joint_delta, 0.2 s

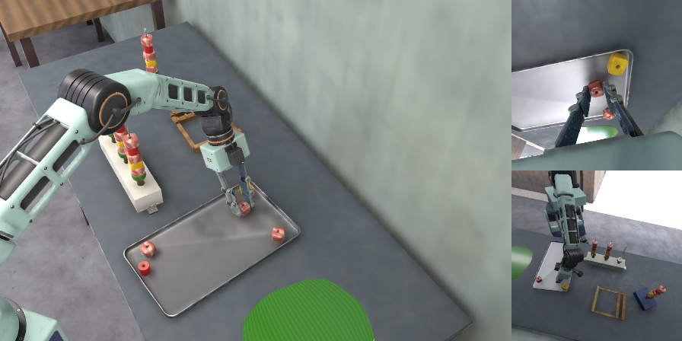R joints 14 66 -2 63 -24 59 119, 590 -251 31, -20 -33 -92, 87 -49 -1, 29. Torso joints 377. Base. Camera -187 -550 1042, 65 22 -73, 33 -95 1

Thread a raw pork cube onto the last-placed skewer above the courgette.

R505458516541476488476496 B500500500
